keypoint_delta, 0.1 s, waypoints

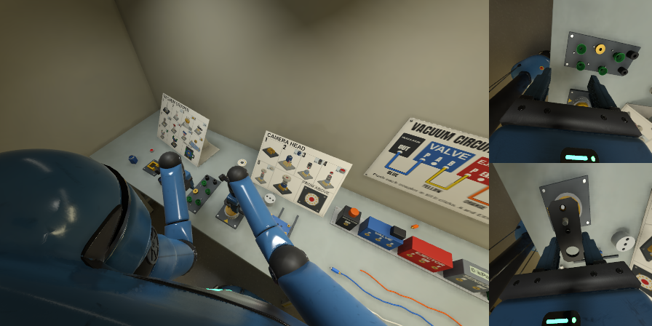R -27 769 390, -1 100 0, 52 0 85, 44. L -268 749 440, 0 100 0, 52 0 86, 71. Base. Camera 901, 0 77 64, 100 0 0

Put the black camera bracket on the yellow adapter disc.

R499502501508500507496500491 L501500500499500500499500500 B500500500
